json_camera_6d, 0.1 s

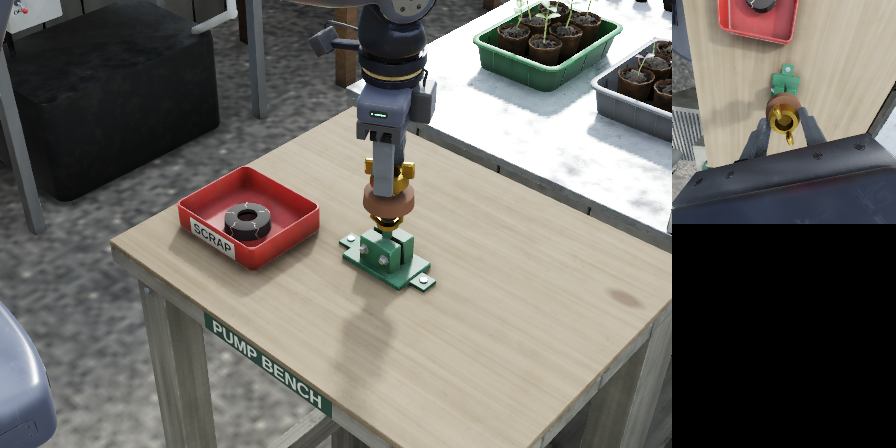R 59 -58 1030, 1 79 62, 28 -60 75, 43. Camera 711, 0 -80 -61
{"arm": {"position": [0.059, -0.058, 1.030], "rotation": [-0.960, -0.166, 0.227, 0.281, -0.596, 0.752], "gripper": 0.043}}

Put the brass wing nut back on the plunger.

{"arm": {"position": [0.060, -0.055, 1.032], "rotation": [-0.960, -0.165, 0.227, 0.281, -0.595, 0.753], "gripper": 0.033}}
